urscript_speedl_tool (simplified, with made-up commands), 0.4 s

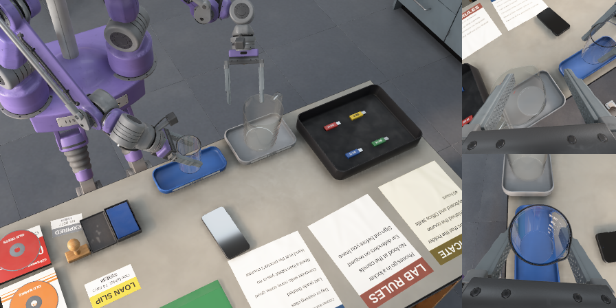R -81 1211 881, 66 71 24, 34 0 -94, 69. L 65 1100 990, 6 71 -71, -100 8 0, 80. Camera 1302, 2 81 59, 100 -2 0

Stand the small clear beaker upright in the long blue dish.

right: speedl(in_tool([-0.032, -0.004, 0.031, 0.00, 0.00, 0.00]), a=5)
right: rq_move(55)
left: speedl(in_tool([0.000, 0.000, 0.000, 0.00, 0.00, 0.00]), a=5)
left: rq_move(0)
